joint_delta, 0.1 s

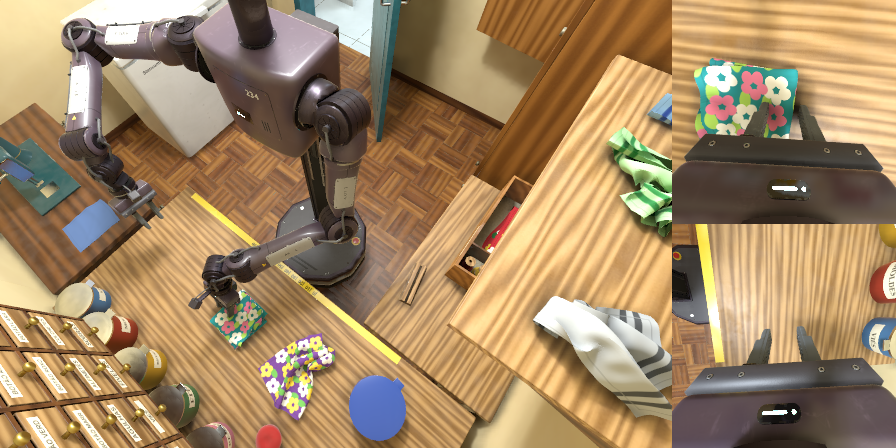R joints 85 67 -101 109 -58 0 38, 470 -238 1004, 16 29 -94, 99 1 17, 36. L joints 19 13 -38 81 -17 -71 50, 554 81 860, 38 6 -92, -6 -99 -9, 43. Torso joints 861. Base. Camera 471 504 1879, -32 -26 -91, -57 82 -4

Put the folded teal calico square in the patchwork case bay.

L501500497496502503500500 B500500500
